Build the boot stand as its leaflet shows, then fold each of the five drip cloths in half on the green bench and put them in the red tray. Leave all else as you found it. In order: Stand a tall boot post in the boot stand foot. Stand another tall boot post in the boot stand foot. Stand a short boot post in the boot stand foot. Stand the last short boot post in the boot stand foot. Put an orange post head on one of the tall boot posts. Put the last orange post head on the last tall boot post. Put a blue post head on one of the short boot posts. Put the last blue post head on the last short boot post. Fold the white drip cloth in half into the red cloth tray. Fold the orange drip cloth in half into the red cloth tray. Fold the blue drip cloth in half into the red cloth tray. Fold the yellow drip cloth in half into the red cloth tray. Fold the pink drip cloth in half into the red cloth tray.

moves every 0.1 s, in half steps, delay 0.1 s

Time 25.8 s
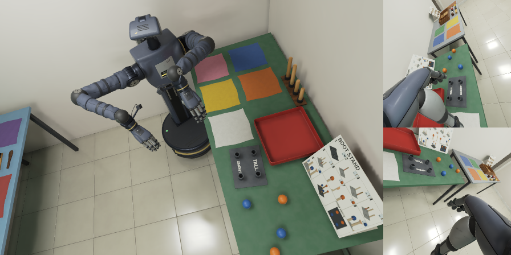C557 R377795412500600500577500436096t515488623i521606624m504606625r487607622l472604602e291742464 L446755420500600500449500586096t515512623i521394624m504394625r487393622l472396602e474731511

B500500437
R502500501 B500500442
B500500448
L504500501 B500500454
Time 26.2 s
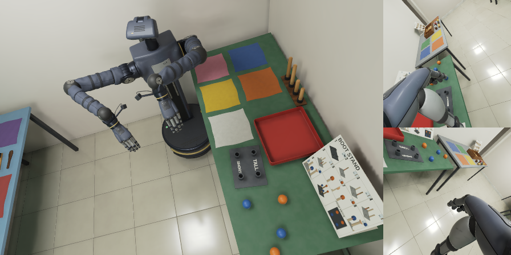C557 R350795416500600500564500423096t515488623i521606624m504606625r487607622l472604602e274742483 L419755412500600500466500594096t515512623i521394624m504394625r487393622l472396602e463731495

R504498501 B500500460
B500500466
B500500473
R503500499 B500500480
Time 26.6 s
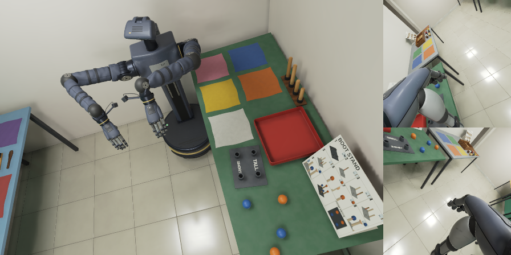C557 R334795421500600500555500416096t515488623i521606624m504606625r487607622l472604602e266742498 L402755409500600500477500597096t515512623i521394624m504394625r487393622l472396602e454731487

L502500501 B500500488
L504500500 B500500494
B503500499
L504498501 B510500500
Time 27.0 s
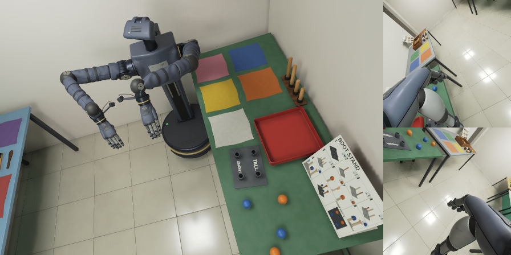C557 R329795423500600500552500415096t515488623i521606624m504606625r487607622l472604602e263742503 L398755408500600500480500598096t515512623i521394624m504394625r487393622l472396602e451731484

B519500501
B528500501
R503504493 B536500501
B544500500
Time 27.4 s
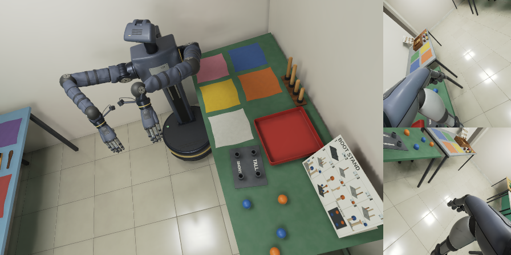C557 R331795414500600500552500415096t515488623i521606624m504606625r487607622l472604602e265742495 L400754400500600500480500598096t515512623i521394624m504394625r487393622l472396602e453731477

L501502496 B551500500
B557500501
B561500501
B565500501
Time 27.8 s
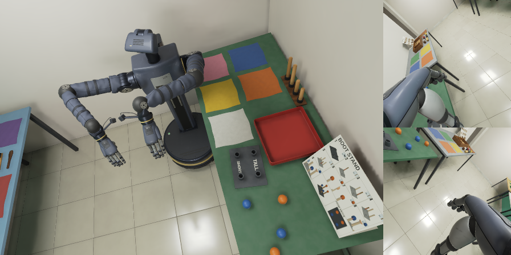C557 R336795392500600500552500415096t515488623i521606624m504606625r487607622l472604602e269741475 L404754378500600500480500598096t515512623i521394624m504394625r487393622l472396602e457731456

L501502498 B569500500
B571500500
B572500500
B571500501
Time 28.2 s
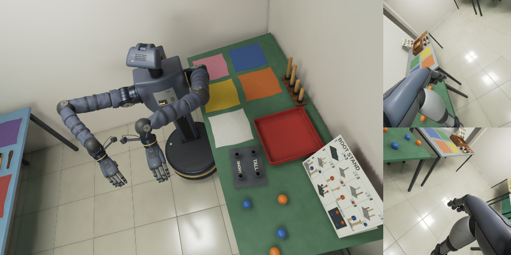C557 R342795362500600500552500415096t515488623i521606624m504606625r487607622l472604602e275741446 L410755349500600500480500598096t515512623i521394624m504394625r487393622l472396602e463731428

B570500501
B567500501
B564500500
B559500500
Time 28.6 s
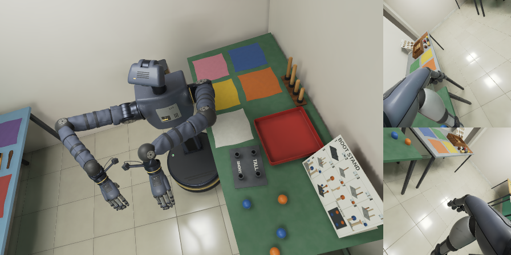C557 R349795333500600500552500415096t515488623i521606624m504606625r487607622l472604602e281741416 L417755319500600500479500598096t515512623i521394624m504394625r487393622l472396602e469731398

B553500500
B546500500
B539500500
B532500500
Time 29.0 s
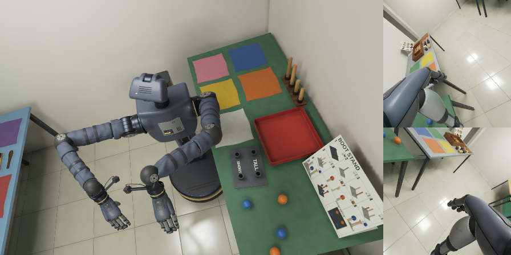C557 R353795311500600500552500415096t515488623i521606624m504606625r487607622l472604602e286741394 L421755298500600500479500598096t515512623i521394624m504394625r487393622l472396602e474731376

B524500500
B515500500
B506500501
B501500505
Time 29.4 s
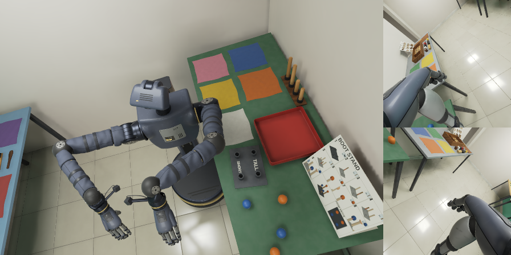C557 R355796303500600500553500415096t515488623i521606624m504606625r487607622l472604602e288741383 L423755289500600500479500598096t515512623i521394624m504394625r487393622l472396602e476731365

B499500513
B499500523
L505502498 B500500533
B500500542
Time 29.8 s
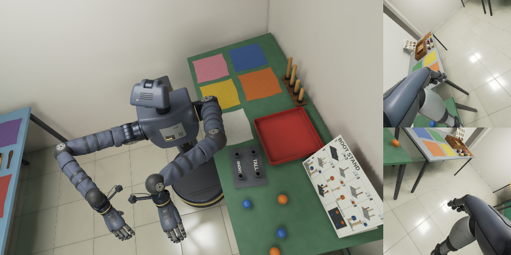C557 R359795302500600500555500417096t515488623i521606624m504606625r487607622l472604602e290741379 L428754291500600500476500597096t515512623i521394624m504394625r487393622l472396602e479731367

R505500498 B500500550
L503498503 B500500557
L503498503 B500500563
B500500569
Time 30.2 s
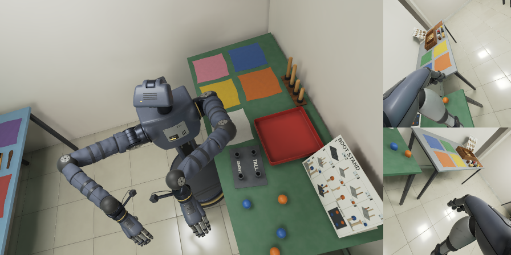C557 R384795295500600500569500427096t515488623i521606624m504606625r487607622l472604602e301741362 L454755295500600500460500592096t515512623i521394624m504394625r487393622l472396602e489731378

R502500501 B500500574
L502500501 B500500578
B500500581
R501498503 B500500583
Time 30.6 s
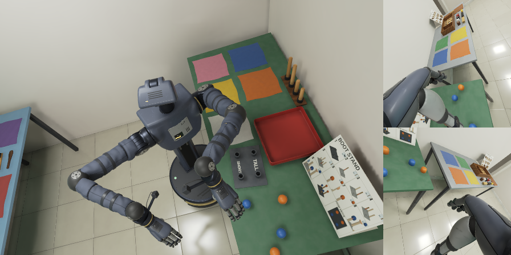C557 R413795292500600500581500442096t515488623i521606624m504606625r487607622l472604602e321741340 L481755306500600500443500582096t515512623i521394624m504394625r487393622l472396602e501731397

L501498503 B500500583
B500500582
B500500580
B500500577
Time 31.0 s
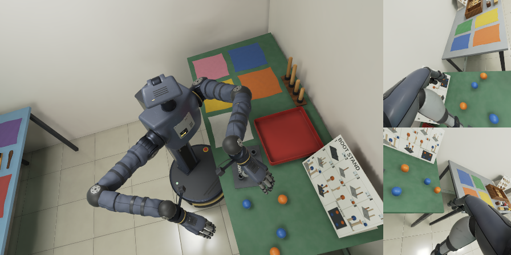C557 R454795299500600500594500466096t515488623i521606624m504606625r487607622l472604602e349741322 L516755331500600500423500564096t515512623i521394624m504394625r487393622l472396602e510731420

B500500572
B500500567
B500500561
R498500499 B500500555
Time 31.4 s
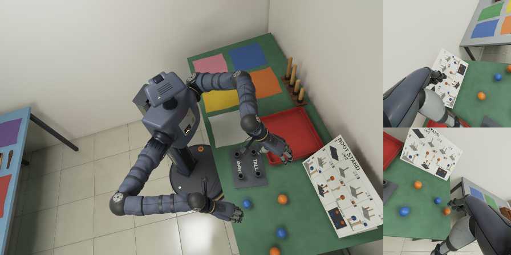C557 R483795312500600500599500487096t515488623i521606624m504606625r487607622l472604602e376741311 L537755356500600500411500546096t515512623i521394624m504394625r487393622l472396602e512731443

L496500499 B500500547
B500500538
B500500528
R496500499 B500500519
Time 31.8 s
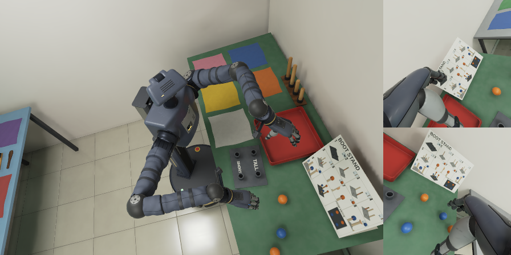C557 R499795322500600500600500499096t515488623i521606624m504606625r487607622l472604602e395741308 L546755372500600500406500535096t515512623i521394624m504394625r487393622l472396602e511731457

L499498497 B500500510
R497500497 L498498495
L497500497
hold
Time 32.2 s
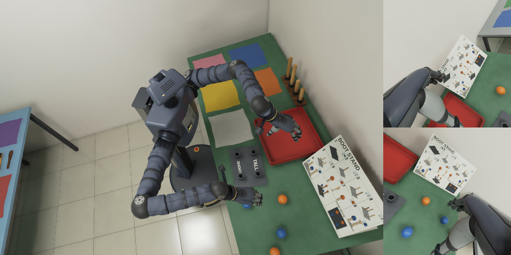C557 R503795325500600500600500503096t515488623i521606624m504606625r487607622l472604602e400741307 L549755377500600500405500531096t515512623i521394624m504394625r487393622l472396602e510731461

hold
hold
L503502514t500495501i500504501m500505500r500505500l500503502
L505506527500498500500t500489501i500512501m500512500r500512500l500509505
